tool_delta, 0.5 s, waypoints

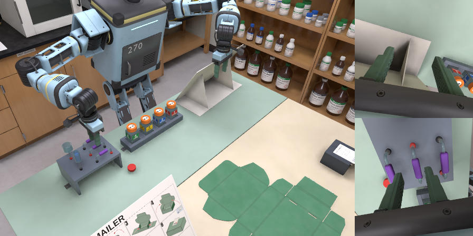R -328 875 868, 0 100 0, -70 0 71, 34. L 227 782 1262, 0 100 0, -62 0 -78, 62. Base. Camera 1044, 1 65 76, 100 -2 0

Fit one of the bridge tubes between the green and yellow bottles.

R503505541 L500500500 B500500500
